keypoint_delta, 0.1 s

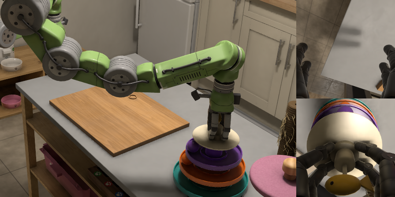R 251 803 1268, 0 100 0, 1 0 100, 32, tips 20 -25 145, 18 23 146, -18 21 145, -18 -25 146. L -356 872 1950, 0 100 0, 87 0 -50, 126, tips 18 74 147, 18 -74 147, -18 -74 147, -18 74 147. Base. Camera 982, 2 48 88, 100 -5 0

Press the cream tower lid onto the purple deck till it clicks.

R500508500501501515500501486t498533484i501454471m501456473r501547472 L500500500500500501500501501 B500500500
